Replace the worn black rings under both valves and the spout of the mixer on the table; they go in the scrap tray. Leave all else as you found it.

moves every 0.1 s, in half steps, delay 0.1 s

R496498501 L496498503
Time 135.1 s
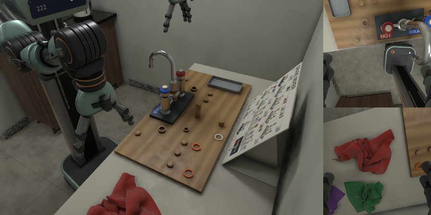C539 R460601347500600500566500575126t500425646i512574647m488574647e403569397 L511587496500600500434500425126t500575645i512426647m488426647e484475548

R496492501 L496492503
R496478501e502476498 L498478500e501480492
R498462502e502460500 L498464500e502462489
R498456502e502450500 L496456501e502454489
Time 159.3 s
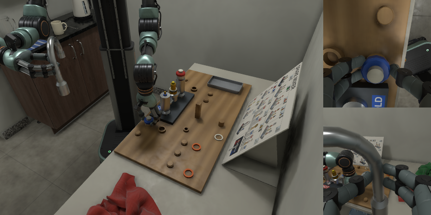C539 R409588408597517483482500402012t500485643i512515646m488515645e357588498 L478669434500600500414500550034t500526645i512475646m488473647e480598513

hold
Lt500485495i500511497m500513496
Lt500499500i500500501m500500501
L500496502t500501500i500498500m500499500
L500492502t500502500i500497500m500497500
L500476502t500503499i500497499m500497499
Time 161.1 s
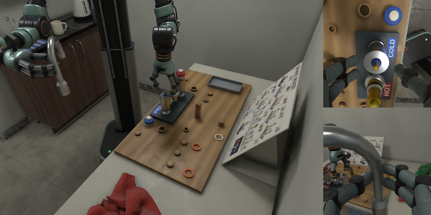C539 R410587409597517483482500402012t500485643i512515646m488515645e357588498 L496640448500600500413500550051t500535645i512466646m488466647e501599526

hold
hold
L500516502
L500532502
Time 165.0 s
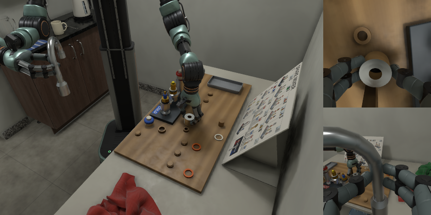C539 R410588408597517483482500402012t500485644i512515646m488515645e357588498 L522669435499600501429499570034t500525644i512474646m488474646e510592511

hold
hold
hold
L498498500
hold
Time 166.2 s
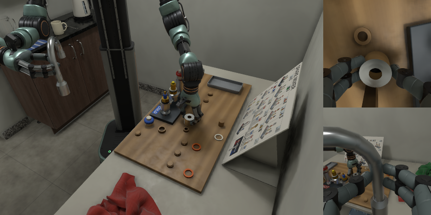C539 R409588408597517483482500402012t500485644i512515646m488515645e357588498 L522669434500600500429500570034t500526644i512474646m488474646e509592511

L500490502t500502500i500498500m500497500
L500476502t500502500i500496500m500496500
L497460505500504500500t500505500i500494500m500494500
L489442508500526500500t500506501
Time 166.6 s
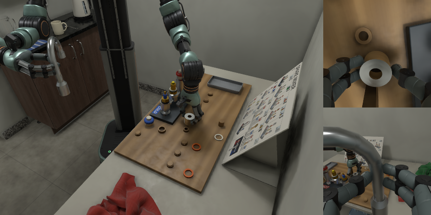C539 R409588408597517483482500402012t500485644i512515646m488515645e357588498 L522667434500600500429500570041t500529644i512471646m488471646e510592512

L480432514500550500500
L472436517500572500500
L467446518500586500500
L465452518500590500500
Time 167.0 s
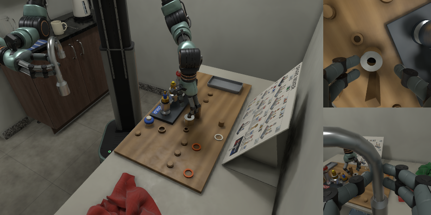C539 R410587408597517483482500402012t500485644i512515646m488515645e357588498 L519654436500600500455500589051t500534645i512467646m488466646e512592516

L465454520500590500500
L467456518502590500500
L465456518502592500500
L465456520500592502500
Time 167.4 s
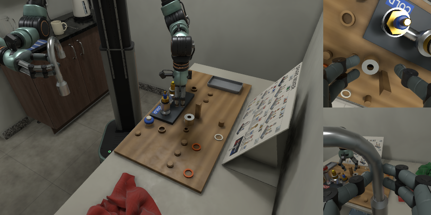C539 R409588408597517483482500402012t500485644i512515646m488515645e357588498 L512645440500600500519500598051t500535645i512467646m488466646e512594520

L465458520500592502500
L467464520500592500500
L467474520500592500500
L467500520502588500500
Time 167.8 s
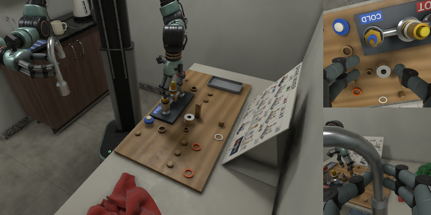C539 R409587408597517483482500402012t500485644i512515646m488515645e357588498 L504636444500600499581500559051t500535645i512467646m488466646e509596522

L469526518502580500500
L474542515500566500500
L482542511498552500500
L489528508500530500500
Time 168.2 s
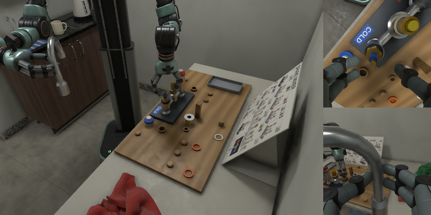C539 R409588408597517483482500402012t500485644i512515646m488515645e357588498 L498642447500600500600500510051t500535645i512467646m488466646e502598526

hold
hold
hold
hold
L501504504t500496500i500504500m500504500
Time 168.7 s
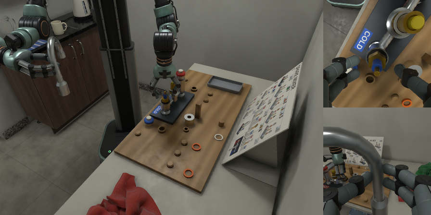C539 R409588408597517483482500402012t500485644i512515646m488515645e357588498 L497644447500600500600500501051t500535645i512467646m488466646e501599526

L501512506t500495500m500505500
L501524506i500504500
L499530504t500496500i500503500
L499520504t500487497i500510498m500510498
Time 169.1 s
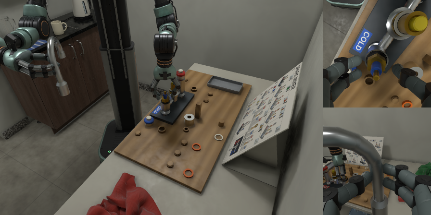C539 R409587408597517483482500402012t500485644i512515646m488515645e357588498 L497647448500600500600500501044t500531645i512470646m488470646e501599527

L498506502t500496500i500502500m500503500
Lt500502500i500499500m500499500
Li500496501m500496501
Lt500497501i500503501m500503501
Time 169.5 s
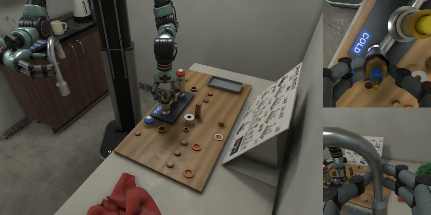C539 R409588408597517483482500402012t500485644i512515646m488515645e357588498 L497650448500600500600500501036t500526645i512473646m488473646e500599527

Lt500489501i500511501m500511501
Lm500512500
Lt500496499i500503499m500504499
Lt500485493i500510496m500512495
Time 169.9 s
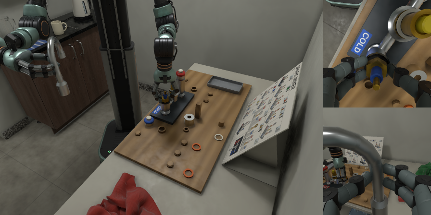C539 R409587408597517483482500402012t500485644i512515646m488515645e357588498 L497650448500600500600500501025t500521647i512479647m488479648e500599527

Lt500471484i500521490m500522490
Lt500464478i500528487m500529486
L498500502498488500500t500464478m500529486
L499502504498472500500t500464478i500528487m500531486
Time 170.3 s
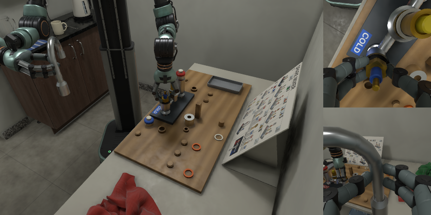C539 R410588408597517483482500402012t500485644i512515646m488515645e357588498 L497651448500600500600500502021t500519644i512481646m488480646e500599528

L497502505500460500500
L497502507502452500500
L495502507502444500500
L493502509500434500500
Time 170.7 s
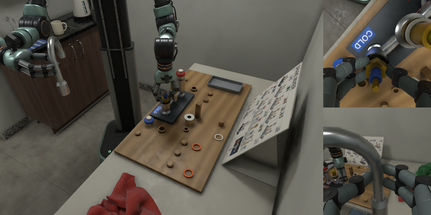C539 R409588408597517483482500402012t500485644i512515646m488515645e357588498 L497651448500600500595501530021t500518644i512481645m488480646e500599528

L491502510500430500500
L490500510500432500500
L489500508502456500500
hold
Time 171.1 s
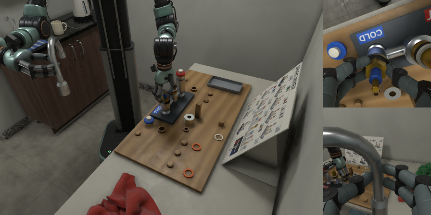C539 R410588408597517483482500402012t500485644i512515646m488515645e357588498 L497651448500600499575501567020t500518644i512482645m488480646e500599529

hold
hold
L492500503500464500500
L492500501500426500500
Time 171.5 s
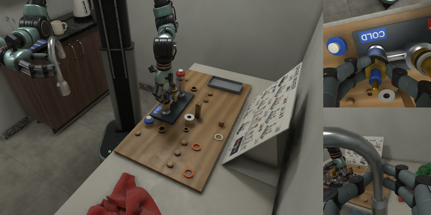C539 R410587408597517483482500402012t500485644i512515646m488515645e357588498 L496651449500600499569501572019t500518644i512483645m488480646e500599529

L492500499500400500500i500524489m500531485
L499500494502390500500i500518491m500532484
L503498493502382502500t500468481i500512495m500533485
L503498495502384500500t500473486i500507498m500528488
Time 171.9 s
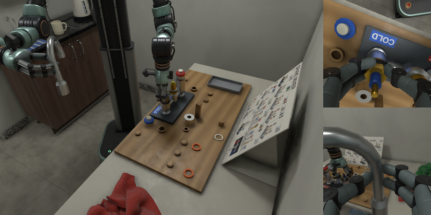C539 R409587409597517482482500402012t500485644i512515646m488515645e357588498 L495650448500600499511501599015t500517644i512490643m488479646e499600528

L506498499502382500500t500471484i500509497m500530487
L506498501502382500500t500468480i500513494m500533484
L507498503500384502500t500466479i500515493m500535483
L507498503500382502500
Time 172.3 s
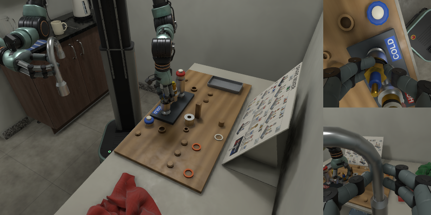C539 R409588408597517482482500402012t500485644i512515646m488515645e357588498 L495650446501600499426501567015t500516644i512489644m488479646e499599527

Ri500470483 L505496505500384502500i500516493m500536483
L505496507502384502500
L504496510502386502500
L502496510500384502500
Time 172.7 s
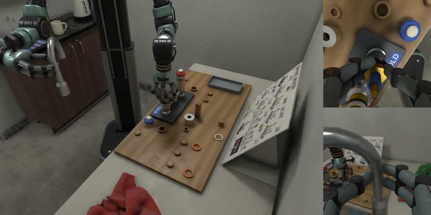C539 R410588408597517483482500402012t500485644i512515645m488515645e357588498 L497650446501600499400500490015t500516644i512489644m488479646e499599526

L500496510500382502500
L498496511500386502500
L496494511500394502500
L495494509498410500500
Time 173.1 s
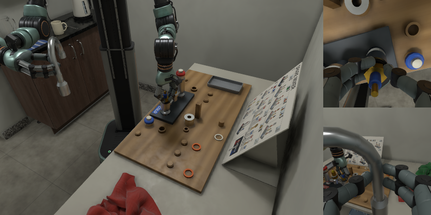C539 R410588408597517483482500402012t500485644i512515645m488515645e357588498 L498650446501600500440501420015t500516644i512489644m488479646e500599526

L493494505498446500500
Li500515493m500536482
hold
hold
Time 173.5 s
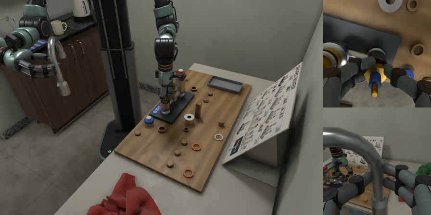C539 R410588408597517483482500402012t500485644i512515645m488515645e357588498 L498650447501600500469501405015t500516644i512489644m488479646e500599527

hold
L494494501498504502500t500473486i500511496m500529488
L494494501498506500500t500490496i500504499m500510497
L494494501498506500500t500501500i500499500m500499500
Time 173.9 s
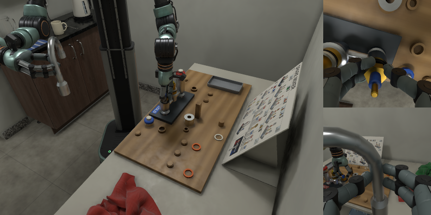C539 R410588408597517483482500402012t500485644i512515645m488515645e357588498 L498650447500600500468501405015t500516644i512489644m488478646e500599527

L494496503498512500500t500502500i500498500m500498500
L494496501498536500500t500503500i500497500m500497500
L492496501500564500500t500504500i500497500m500497500
L490496504500590500500t500510501i500486501m500493500
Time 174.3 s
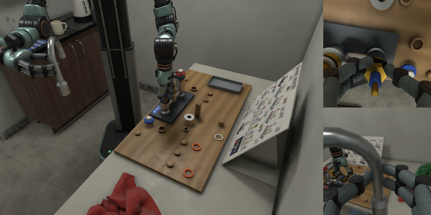C539 R410588408597517483482500402012t500485644i512515645m488515645e357588498 L497650447501600500445500416024t500521644i512484645m488474647e500599527

L492498503500606500500t500511501i500484501m500493500
L495498505500616500500t500509501i500484501m500497500
L497498505500614500500t500503501i500494501m500501500
L497498507500616500500i500500501
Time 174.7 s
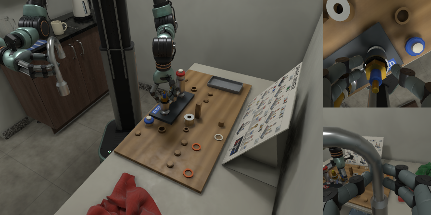C539 R409588408597517483482500402012t500485644i512515645m488515645e357588498 L496650447500600500402500480045t500531645i512469646m488469647e499599527

L497498507500616500500t500499500
L499498506500618500500
L499498506500616500500
L501498506500614500500
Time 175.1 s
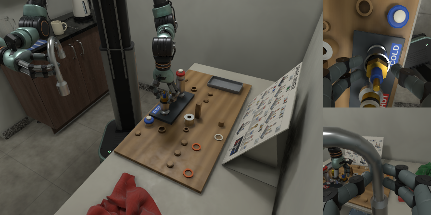C539 R409588408597517483482500402012t500485644i512515645m488515645e357588498 L496650448500600500414500552042t500530646i512471647m488471647e499599528

L501498506500616500500
L503498504500616500500
L503498504500614500500
L503498504500618500500
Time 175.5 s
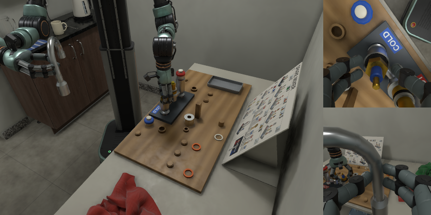C539 R409588408597517483482500402012t500485644i512515645m488515645e357588498 L496650449500600500492500600041t500530646i512471647m488471647e500599528

L501498504500614500500
L500498502500616500500
L502498502500616500500
L502498500500616500500
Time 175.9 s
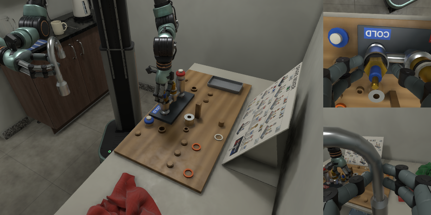C539 R409588408597517483482500402012t500485644i512515645m488515645e357588498 L496650449500600500560500580041t500530646i512471647m488471647e500599528

L500498500500616500500
L500498500500616500500
L500498502498614498500
L498498502498604498500
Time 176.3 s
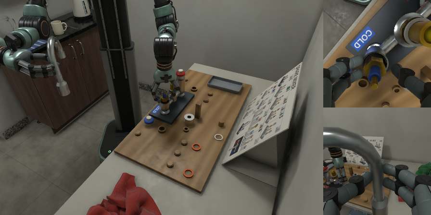C539 R409588408597517483482500402012t500485644i512515645m488515645e357588498 L497650448500600500600500499041t500530646i512471647m488471647e500599528

L498498502500588500500
L498498500500552500500
L500498502500518500500
hold
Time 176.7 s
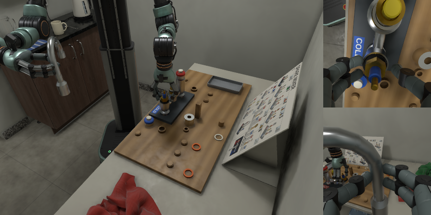C539 R409587408597517483482500402012t500485644i512515645m488515645e357588498 L496650448500600500591500459041t500530646i512471647m488471647e500599528

hold
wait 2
L496498503500502500500
L494498503500506500500
hold
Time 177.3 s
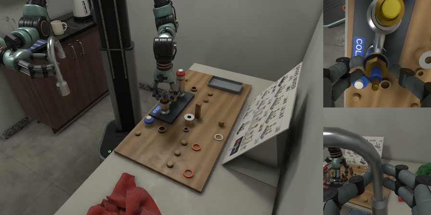C539 R409587408597517483482500402012t500485644i512515645m488515645e357588498 L496650448500600500591500458041t500530646i512471647m488471647e500599528

hold
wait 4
L501496504
hold
L500498502
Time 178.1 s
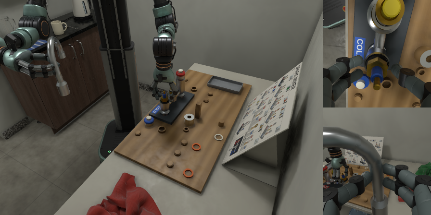C539 R409588408597517483482500402012t500485644i512515645m488515645e357588498 L496650448500600500590500456041t500530646i512471647m488471647e500599528

hold
Lt500496500i500504500m500505500
L500498502500498500500t500488500i500512500m500512500
L500498502500496500500t500490497i500508498m500508498
L500498502500494500500t500498500i500503500m500503500
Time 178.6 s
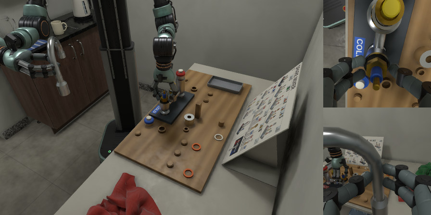C539 R409588408597517483482500402012t500485644i512515645m488515645e357588498 L496650448500600500590500457029t500523646i512477647m488477647e500599528

L498498502500494500500t500497499i500502499m500503499
L498496502500494500500t500482494i500514496m500515496
L500496502500490500500t500468484i500526490m500526489
L501498504498468500500t500462477i500530486m500531485
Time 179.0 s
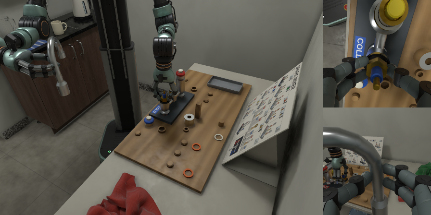C539 R409588408597517483482500402012t500485644i512515645m488515645e357588498 L496650448500600500593500463022t500520645i512481646m488480646e500599528

L499496504498440498500t500464478m500530486
L499496504500414500500t500465479
L499496504500394500500m500528487
L499496504500386500500
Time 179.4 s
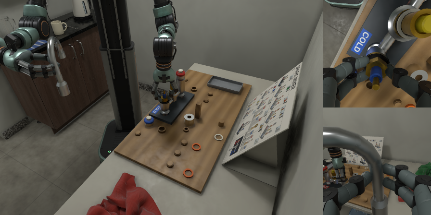C539 R409588408597517483482500402012t500485644i512515645m488515645e357588498 L496650448500600500600500508021t500519644i512481646m488481646e500599528

L499496504500382500500
L499496504500386500500
L498496502500384500500
L498496502500382500500
